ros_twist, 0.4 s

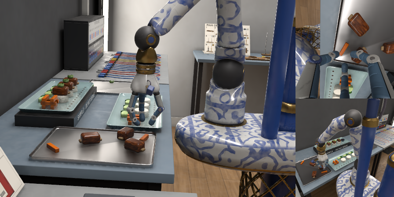R 339 174 72, 0 1 -100, 95 -31 -1, 34, tips 0 -25 147, 22 12 147, -21 12 146. Base. Camera 305 1345 450, 2 -97 -26, -100 -3 5

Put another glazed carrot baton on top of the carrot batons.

twist: {linear: {x: 0.002, y: 0.000, z: -0.084}, angular: {x: 0.00, y: 0.00, z: 0.02}}
gripper: {position: 0.034}
thumb: {thumb_x: 0.000, thumb_y: 0.000, thumb_z: 0.000}
index: {index_x: 0.000, index_y: 0.000, index_z: 0.000}
middle: {middle_x: 0.000, middle_y: 0.000, middle_z: 0.000}
cmd_vel: {linear: {x: 0.000, y: 0.000}, angular: {z: 0.000}}
